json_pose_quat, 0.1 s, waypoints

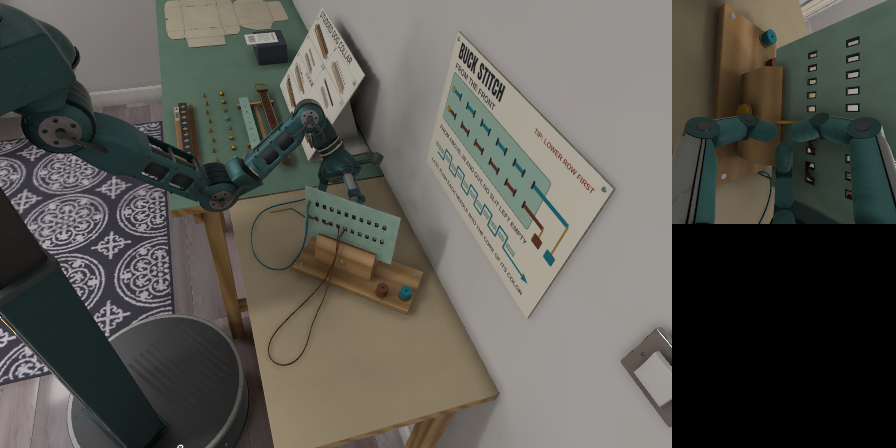R 415 -384 130, -54 -63 -56, -82 24 52, 16, tips 0 -17 136, 14 8 137, -14 8 136. Base. Camera -194 -753 889, 56 37 -74, 59 -81 4
{"arm": {"position": [0.415, -0.384, 0.130], "rotation": [0.467, 0.617, -0.632, 0.042], "gripper": 0.016, "thumb": [0.000, -0.017, 0.136], "index": [0.014, 0.008, 0.137], "middle": [-0.014, 0.008, 0.136]}, "base": [0.000, 0.000, 0.000]}

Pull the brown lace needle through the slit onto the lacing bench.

{"arm": {"position": [0.409, -0.389, 0.131], "rotation": [0.455, 0.623, -0.632, 0.069], "gripper": 0.017, "thumb": [0.000, -0.016, 0.136], "index": [0.014, 0.008, 0.136]}}
